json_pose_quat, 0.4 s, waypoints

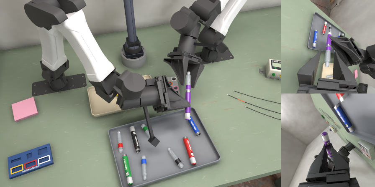R 333 88 100, -6 98 -17, -48 -18 -86, 14. L 273 116 128, 69 -40 -61, -1 -84 54, 40. Camera 731 -139 714, -61 14 -78, 24 97 -1
{"right": {"position": [0.333, 0.088, 0.100], "rotation": [0.618, -0.745, 0.172, 0.183], "gripper": 0.014}, "left": {"position": [0.273, 0.116, 0.128], "rotation": [0.265, 0.891, 0.101, 0.355], "gripper": 0.040}}

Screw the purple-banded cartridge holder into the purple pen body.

{"right": {"position": [0.349, 0.086, 0.094], "rotation": [0.609, -0.742, 0.201, 0.198], "gripper": 0.005}, "left": {"position": [0.252, 0.121, 0.136], "rotation": [0.267, 0.890, 0.104, 0.354]}}
